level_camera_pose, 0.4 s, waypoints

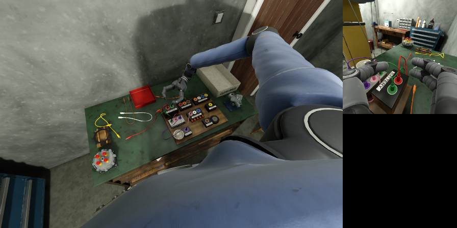R -21 750 580, -58 26 -77, -80 -2 60, 52, tips 0 -39 163, 15 36 166, -15 36 166. Base. Head -24 58. Camera 1743, 0 85 52, 100 0 0
R495688395442526423420498560052t500500500i500500500m500500500 B500500500 E500500

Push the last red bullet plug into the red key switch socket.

R498680400442525423420498560067t500493510i500508507m500508507
